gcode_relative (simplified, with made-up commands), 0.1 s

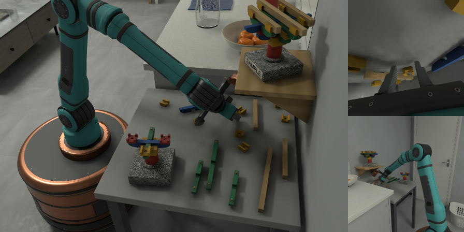R 790 -186 21, 43 49 -75, -75 66 0, 40. Base. Camera 762 -1138 805, -15 76 -64, 99 14 -7

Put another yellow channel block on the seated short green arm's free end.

G4 P0
